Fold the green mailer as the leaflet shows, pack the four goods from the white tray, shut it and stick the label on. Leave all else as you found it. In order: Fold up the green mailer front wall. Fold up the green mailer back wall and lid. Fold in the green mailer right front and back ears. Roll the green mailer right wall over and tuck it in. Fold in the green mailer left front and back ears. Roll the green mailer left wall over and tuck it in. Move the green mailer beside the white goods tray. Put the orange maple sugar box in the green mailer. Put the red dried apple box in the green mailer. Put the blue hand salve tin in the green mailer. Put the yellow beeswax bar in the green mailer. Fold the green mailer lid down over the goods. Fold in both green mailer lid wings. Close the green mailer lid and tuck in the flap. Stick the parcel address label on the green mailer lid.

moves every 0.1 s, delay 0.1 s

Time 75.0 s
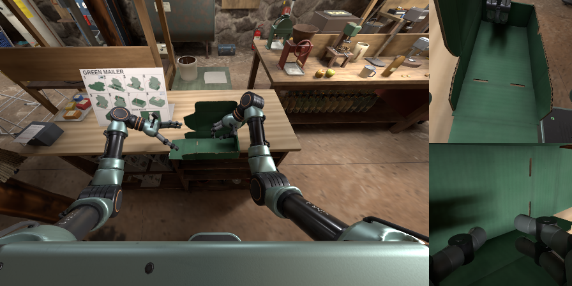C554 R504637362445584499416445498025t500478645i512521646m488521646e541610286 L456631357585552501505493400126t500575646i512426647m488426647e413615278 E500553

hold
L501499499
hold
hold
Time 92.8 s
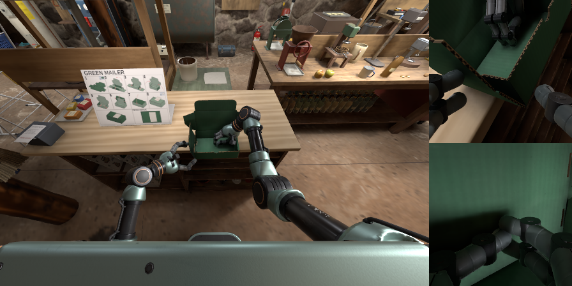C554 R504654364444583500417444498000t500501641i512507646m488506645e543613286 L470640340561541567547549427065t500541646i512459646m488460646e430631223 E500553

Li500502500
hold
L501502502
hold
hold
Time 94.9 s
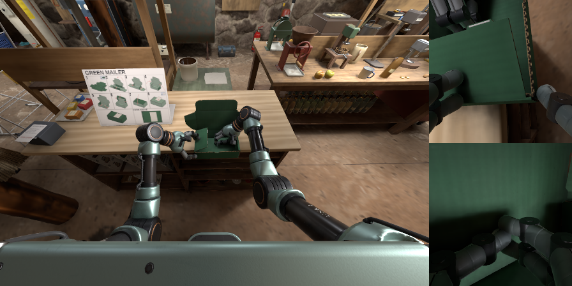C553 R505654365444583501417444498000t500501641i512506645m488505645e544613287 L477640349557577529492540409069t500543646i512458647m488457644e444629261 E500553

L509513501498517506500m500502505
L506510500500518507500
L501507498501517507500m500510502
L499506497501516507500m500513501
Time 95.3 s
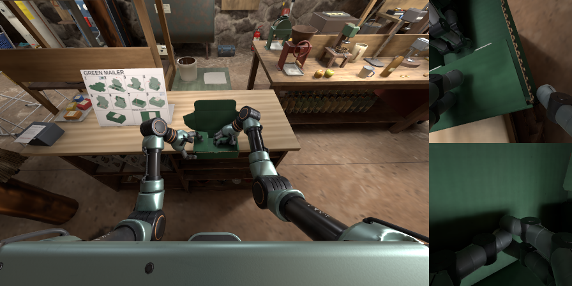C554 R504654364443583500418444498000t500501641i512508646m488507645e543613286 L478641348555582519470540414073t500543646i512458647m488449648e446627265 E500553

L498505497502516507500m500515501
L497505497503517508500m500516500
L495505497505518508500m500516499
R499515498 L494505496505518509500m500517499
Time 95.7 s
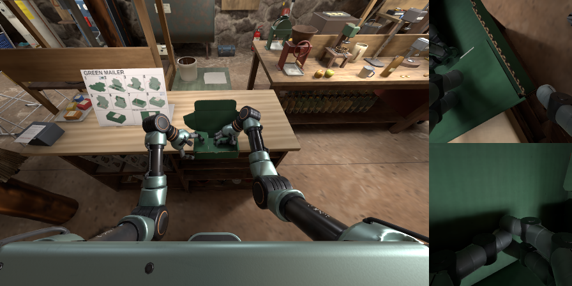C554 R504654364444583500417444498000t500501641i512507646m488507645e543613286 L477642346550586512447541426071t500543646i512458647m488452648e448626268 E500553

L493505498506516508500m500517499
L494505508508511505500m500517498
L495507519509504502500
L497507524506496498500
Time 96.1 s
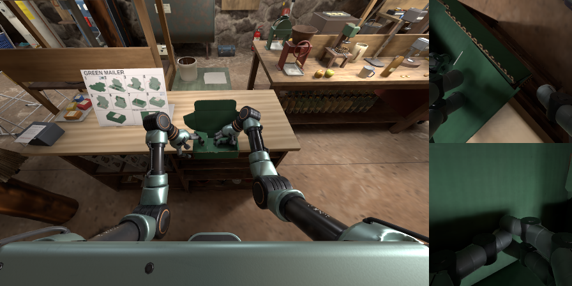C554 R504654364443582500418443498000t500501641i512507646m488507645e543613286 L475642348545588514431544443067t500543646i512458647m488461647e449625269 E500553

L499507523502491496500m500508499
L500507521500488495500m500506499
L499507520500487495500m500504500
L498506513m500503500
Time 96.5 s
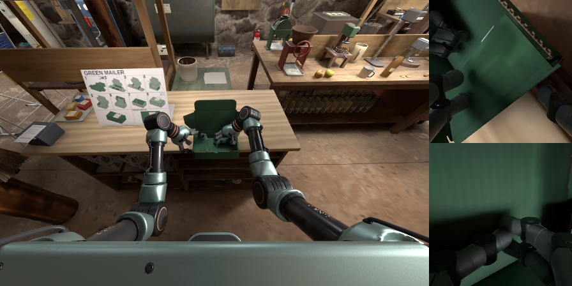C554 R504654365444583500417444498000t500501641i512507646m488507645e543613286 L476643357549584523441551438065t500543646i512458647m488465646e447625271 E500553

Lm500501500
L498505503499498500500m500501500
Lm500500501
Lm500500501
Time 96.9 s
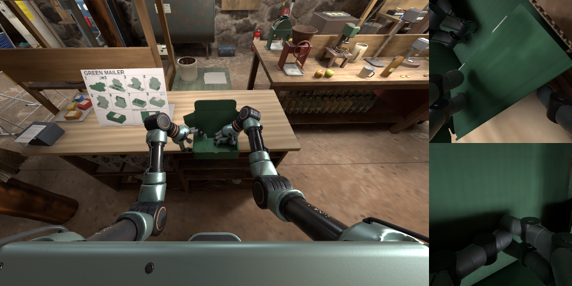C554 R504654364444583500417444498000t500501641i512507646m488507645e543613286 L476644359549583526445553435066t500543646i512458647m488462646e446624271 E500553

L499504502500500501500t500496500i500504500m500502501
L500505503503505504500t500488500i500512500m500501500
L501506504507511506500t500488500i500512500m500501500
L502506504509514508500t500488500i500512500
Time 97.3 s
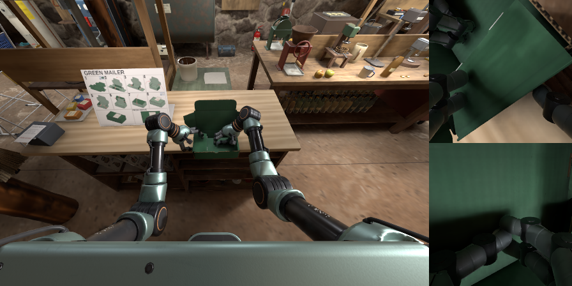C554 R504654364444583500417444498000t500501641i512507646m488507645e543613286 L476644359548584526440553440057t500537646i512465647m488460647e447624271 E500553

L502506503510514508500t500488500i500512500m500501500
L501505503510514508500t500496499i500504499m500505500
L501505504510515508500
L500506505509515508500t500495498i500507498m500508499
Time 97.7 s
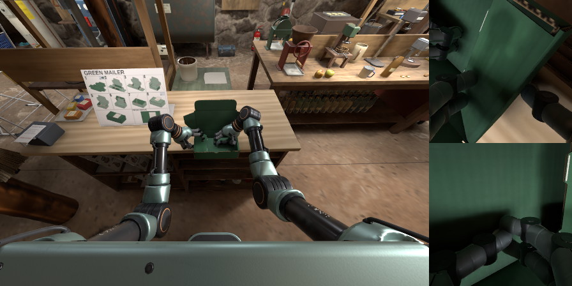C554 R504654364444583500417444498000t500501641i512507646m488507645e543613286 L476645360544585529424552462044t500528646i512471647m488463646e450624270 E500553

L499506505509515507500
L499506505509515506500i500506499
L498507505510515507500m500502500
L498508505510515507500t500497500i500506499m500502500
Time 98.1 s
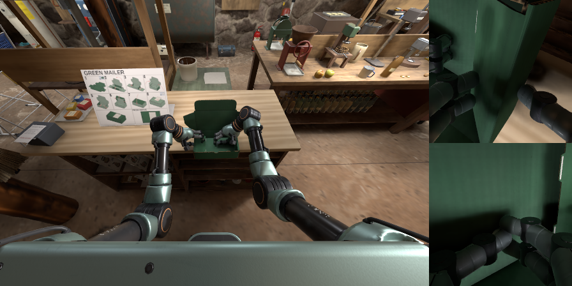C554 R504654364444583500417444498000t500501641i512507646m488507645e543613286 L476647362542585531414549483037t500525644i512473646m488469646e451624270 E500553

L497508506510515507500t500497500m500502500
L496507507510515508500t500496500i500506500m500503500
L496507507510514508500t500495499i500507499m500504500
L497506507511514508500t500495499i500509499m500505500
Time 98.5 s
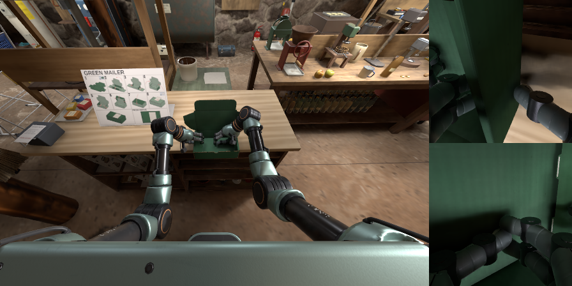C554 R504654364444583500417444498000t500501641i512507646m488507645e543613286 L476648364541585534409540509031t500521644i512475646m488471646e451625269 E500553

L498506507511514508500t500495498i500510498m500505499
L499505508511513509500t500495498i500510498m500505499
L499505507508510508500t500494498i500513497m500505499
Li500515497
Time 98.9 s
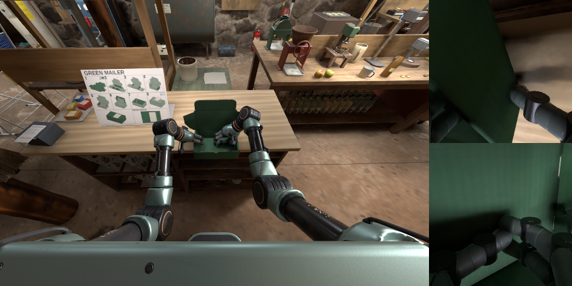C554 R504654365444583500417444498000t500501641i512507646m488507645e543613287 L475650366538583540410525535025t500517643i512474646m488477645e452625268 E500553

L498504504t500494499i500517497m500503500
L498504504501500501500i500518496m500503500
Lt500493498i500519495m500503499
Lt500492498i500521495m500503499
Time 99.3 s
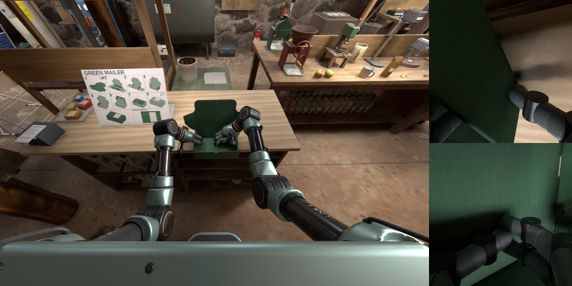C554 R504654365444583500417444498000t500501641i512507646m488507645e543613287 L475650366537583541410522537023t500517643i512473647m488481645e452625268 E500553

Lt500491497m500503499
Li500522494m500503499
Lt500490496m500504499
Lt500489495i500523493m500505498
Lt500488495i500524493
Li500525493m500506498
hold
Lt500486494i500526492m500507498
R497515500 L497504506 B499499500
R495515502 L496504508t500485493i500527491 B496497500
R494515505 L494504511t500484493m500508497 B493495500
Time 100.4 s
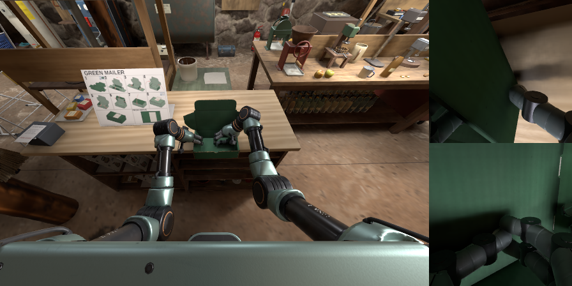C554 R504654365444583500417444498000t500501641i512507646m488507645e543613287 L475650367537583541410522537021t500516643i512474647m488482644e452625268 E500553

R492515507 L493504512 B491493500
R491515508 L491504514t500483492i500528491m500508497 B490492500
R491515509 L491504515 B489492500
R491515509 L491504515t500481491i500528490m500509497 B489492500
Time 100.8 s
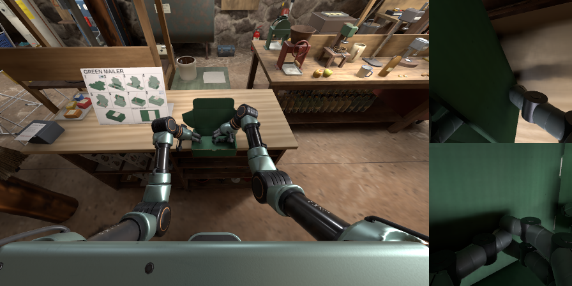C554 R501654368444583500417444498000t500501641i512507646m488507645e542610290 L472650370537583541410522537020t500516643i512475646m488483644e449624271 E500553

R491515509 L491504515 B489491500
R492515508 L492504513t500480490i500529489m500510496 B490492500
R493515506 L494504511 B492494500
R496515503 L496504509t500478489i500530489m500511496 B494496500
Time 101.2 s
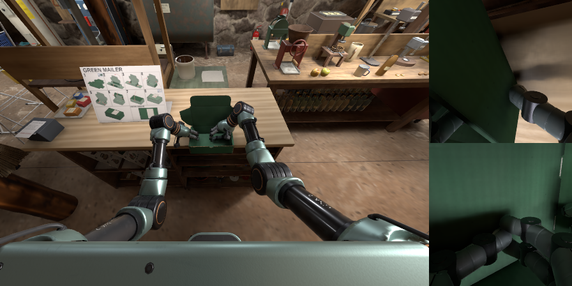C554 R498654372444583500417444498000t500501641i512508646m488507645e542604295 L469650374537583541410522537020t500516643i512475646m488483644e446623275 E500553

R497515500
L499504504t500477488i500531488m500511496
R499516497
Lt500476487i500532487m500513495
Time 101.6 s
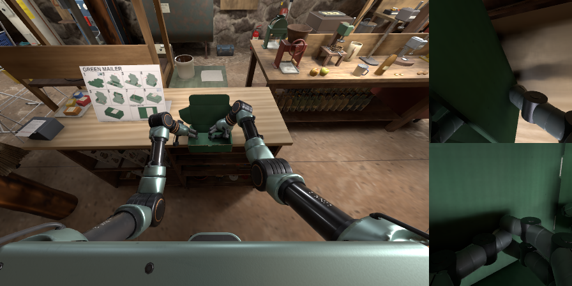C554 R497654374444583500417444498000t500501641i512508646m488507645e541603297 L468650376537583541410522537019t500516643i512475646m488484644e445622276 E500553

hold
hold
L500503506501502501500
L500503509502503502500
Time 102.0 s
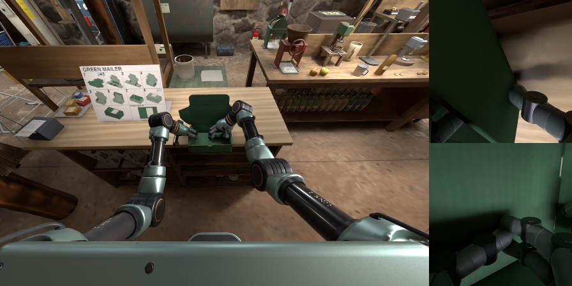C554 R497654374444583500417444498000t500501641i512508646m488507645e541603296 L468650376537583541410522537019t500516643i512475646m488484644e445622276 E500553

L499503509502503501500
L497502507501502498500
L496500506501501495500
L495499506501501493500
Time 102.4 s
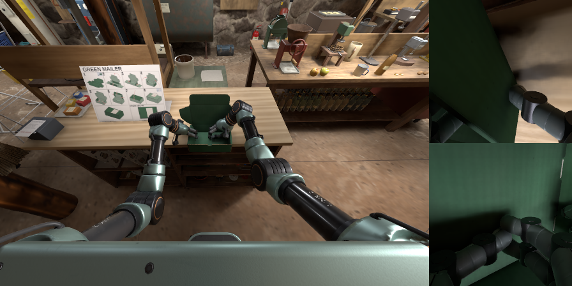C554 R497654375444583501417444498000t500501641i512508646m488506645e541602296 L468650377538583541411521540019t500515643i512475646m488484644e443621278 E500553

L495497505500501493500
L495496505500501493500
L495494504500501493500t500476488i500534486m500516493
L496493503501501494500
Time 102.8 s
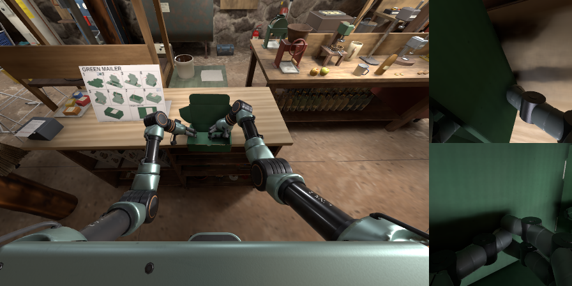C554 R497654374443582501418443498000t500502641i512508646m488507646e541602296 L467650378547579539414531541015t500513642i512478645m488484644e439621278 E500553

Lt500477488i500529487m500515494
Lt500479489i500525489m500514495
hold
Lt500478489i500526488m500515494
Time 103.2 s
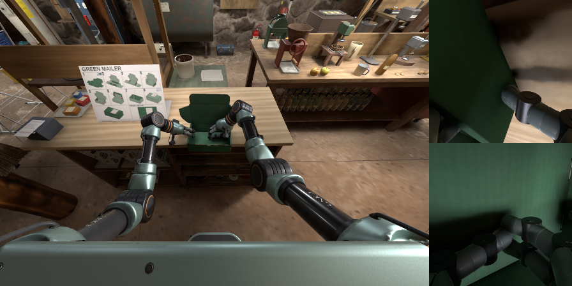C554 R497654374443582501418443498000t500502641i512509646m488507646e541603295 L466649378551577538416535541006t500509641i512485645m488488643e436621277 E500553

Lt500478488m500515493
hold
L500495502501500499500t500480489i500525488m500513494
L501497502504495501500t500485493i500521491m500509496
L502500502508490504500t500488495i500518492m500506497
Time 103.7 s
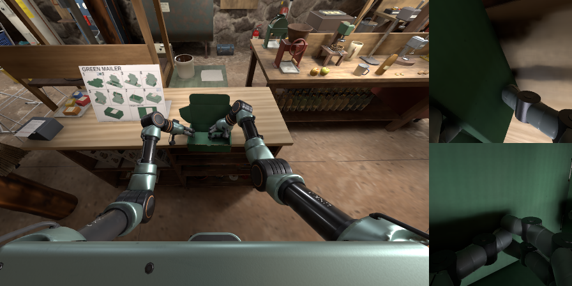C554 R497654374443582501418443498000t500502641i512509646m488507645e541603295 L466649378550577539415534540005t500510642i512486645m488488644e437621277 E500553

L503502502510487505500t500490496i500516493m500504498
L503504503511486505500t500492497i500514494m500503498
L503505503513488502500t500493498i500512496m500503499
L502506502515491498500t500495498i500511496m500503499
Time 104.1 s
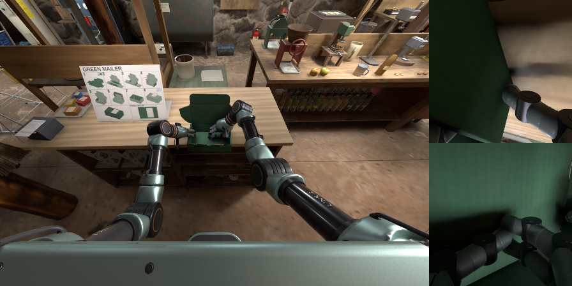C554 R497654375444583501417444498000t500502641i512509646m488507646e541602296 L467650378536574557407523528005t500509642i512487645m488487644e444625269 E500553

R500517493 L502510502515494496500t500496499i500510497m500503499
L501513502514496496500i500509497
L501513502509498498500t500494497i500507498m500501499
R500517495 L500513502t500494497
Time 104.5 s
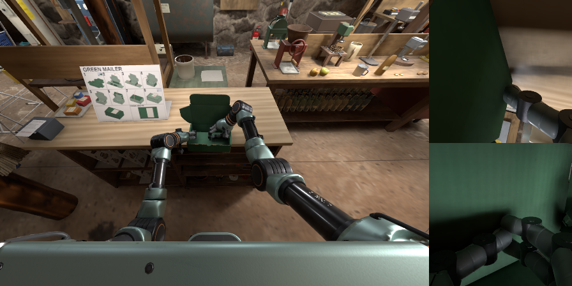C554 R497654375443582501418443498000t500502641i512509647m488507646e541602297 L467650379533559573406522525006t500510643i512489644m488487644e446629260 E500553

L500513502502501499500
Lm500501500
R500518496 Lt500494499
R500517496 L500511502t500491497i500509497m500504499
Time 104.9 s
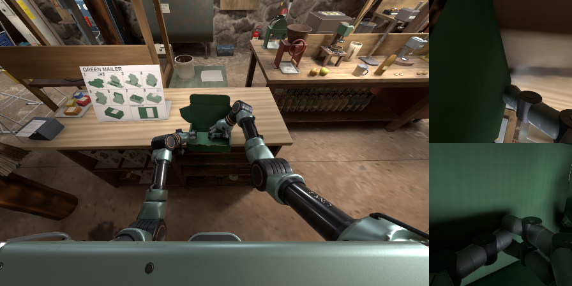C554 R497654375443582501418443498000t500502641i512509647m488507646e541603297 L467650379532559574405522523006t500510642i512488644m488486644e447629259 E500553

R501511496t500491503i500498499m500501500 L499507503501501500500t500482491i500516493m500512495
R501503497t500482504i500507500m500510501 L499503504500501500500t500476485i500521490m500517492
R501488497t500475505i500513500m500515501 L499501504501501500500t500477486i500522490
R500471498t500473505i500513500m500514501 Li500522489
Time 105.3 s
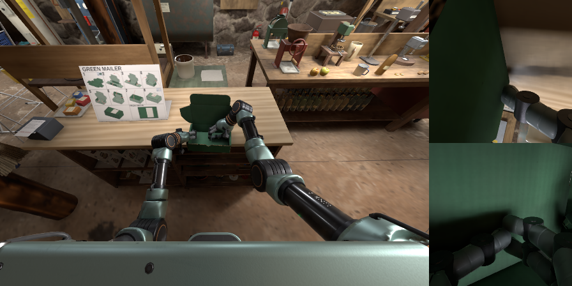C554 R497653373444583500417444499000t500498641i512512646m488511646e541603295 L467650379531561573405522523003t500508641i512488645m488486644e448629258 E500553

R499461498t500477503
R500459496500500500500t500492501
R509469483499502501500t500499500
R519480469499503502500t500503500
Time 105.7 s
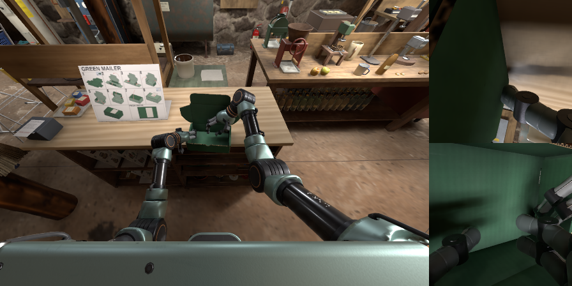C554 R498638372445583500417445499033t500473646i512523647m488523647e540603294 L467650379532560573405521523003t500508641i512488645m488486644e448629257 E500553

R527490457498505502500t500503500
R529493454498506502500
R529502452498506501500 L500499498
R528512453499506499500 L500495498
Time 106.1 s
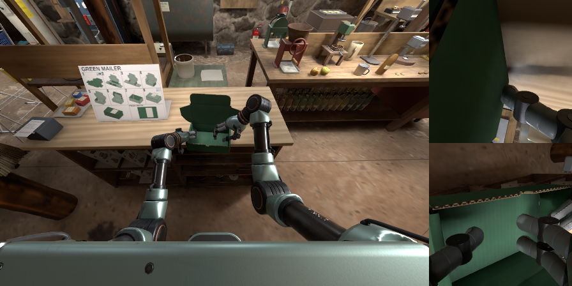C554 R508634355443582503418443507030t500476646i512523647m488523647e542615281 L467650379532560574405521524003t500508641i512488645m488486644e447629257 E500553

R526522456499507497500 L500492498t500479487
R527531456498508495500 L499492500t500481489i500521490
R525534459499509494500t500496501 L500491501t500479488i500523489m500518492
R522534461500509493500 L500490500
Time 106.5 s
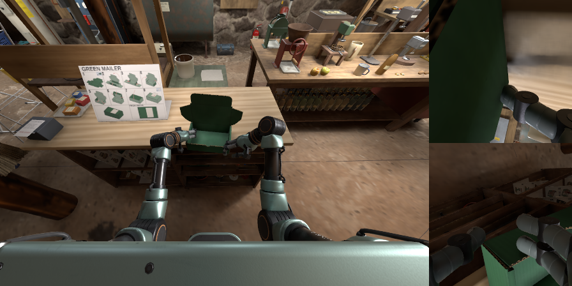C554 R519643337447584508417447516029t500477645i512523647m488523647e546626263 L467647379532560574405521524003t500507641i512488645m488486644e448629257 E500553

R521535462501509492500 L500492498t500479487
R520536462501509492500
R521536463501509492500
R522535464501509492500
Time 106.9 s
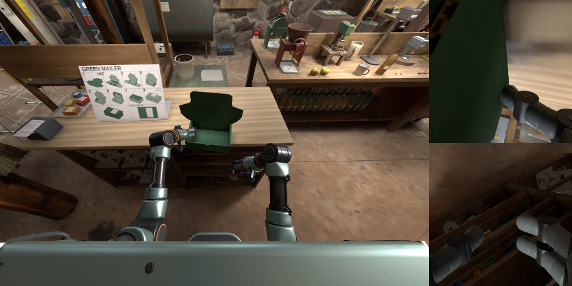C554 R528658322458589516415455527030t500476646i512523647m488523647e548631240 L467645378532560574405521524003t500508642i512489645m488486644e448628258 E500553

R523535463501509492500 L500499500
R524535462501510492500
R524534463501510492500
R524533464501510493500
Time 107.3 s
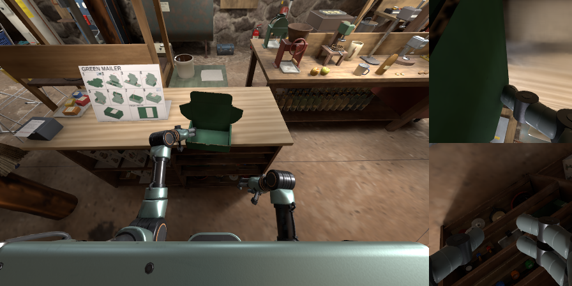C554 R538673307471593522415465538030t500476646i512523647m488523647e550630218 L467645379532560574405521524003t500508642i512489645m488486644e448628258 E500553

R525534463501510493500
R526533464501509493500
R526532463501509494500
R526531464502509494500
